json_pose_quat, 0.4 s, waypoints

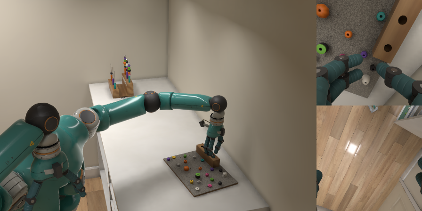R 278 -284 1166, -1 0 -100, 47 88 0, 126, tips 0 -75 146, 12 74 147, -12 74 147. L 563 487 897, -2 -1 -100, 47 88 -2, 18, tips 0 18 145, 12 -17 147, -12 -16 147. Base. Camera 731 -890 1772, -27 86 -43, 96 30 0
{"right": {"position": [0.278, -0.284, 1.166], "rotation": [0.003, -0.243, -0.970, 0.001], "gripper": 0.126, "thumb": [0.000, -0.075, 0.146], "index": [0.012, 0.074, 0.147], "middle": [-0.012, 0.074, 0.147]}, "left": {"position": [0.563, 0.487, 0.897], "rotation": [0.007, -0.240, -0.971, 0.007], "gripper": 0.018, "thumb": [0.000, 0.018, 0.145], "index": [0.012, -0.017, 0.147], "middle": [-0.012, -0.016, 0.147]}, "base": [0.000, 0.000, 0.000]}

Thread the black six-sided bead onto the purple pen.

{"left": {"position": [0.602, 0.473, 0.854], "rotation": [0.002, -0.279, -0.960, 0.005], "middle": [-0.012, -0.017, 0.147]}}
